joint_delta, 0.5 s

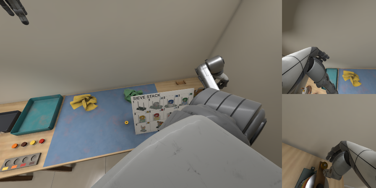R joints -21 39 42 98 6 -109 91, 122 -815 207, 0 0 -100, -71 -70 0, 32, tips 15 26 134, 25 75 135, 7 75 135, -12 75 132. L joints 106 29 -61 83 71 -98 73, 692 -61 670, 0 0 -100, -100 0 0, 104, tips 9 10 133, 25 -112 135, 7 -113 135, -11 -113 131. Torso joints 890. Base. Head -43 52. Camera 109 -56 782, 45 -43 -79, -69 -73 0

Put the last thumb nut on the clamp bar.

R440507467689576549341502t500499500i500501500m499501500r500501499 L499499499500499501500500 B500500500
